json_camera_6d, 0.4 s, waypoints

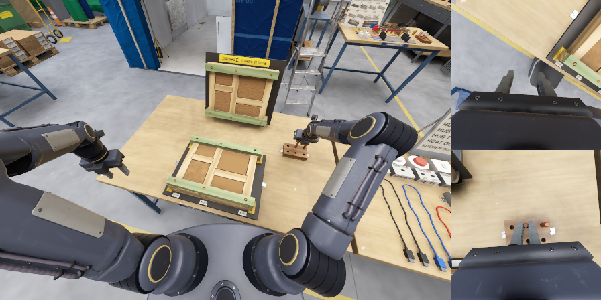R 429 -56 889, 13 16 98, 97 20 -16, 10. L -421 94 609, 0 61 79, 98 -16 12, 51. Base. Head 0 53. Camera 773, 0 -61 -80
{"right": {"position": [0.429, -0.056, 0.889], "rotation": [0.225, -0.966, 0.126, 0.966, 0.204, -0.158], "gripper": 0.010}, "left": {"position": [-0.421, 0.094, 0.609], "rotation": [-0.201, -0.778, 0.595, 0.980, -0.161, 0.121], "gripper": 0.051}, "base": [0.000, 0.000, 0.000], "head": [0.000, 0.918]}

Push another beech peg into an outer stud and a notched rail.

{"right": {"position": [0.384, -0.086, 0.850], "rotation": [0.173, -0.975, 0.138, 0.981, 0.158, -0.114], "gripper": 0.006}, "left": {"position": [-0.421, 0.094, 0.608], "rotation": [-0.201, -0.778, 0.595, 0.980, -0.162, 0.120], "gripper": 0.051}, "base": [0.000, 0.000, 0.000], "head": [0.000, 0.918]}
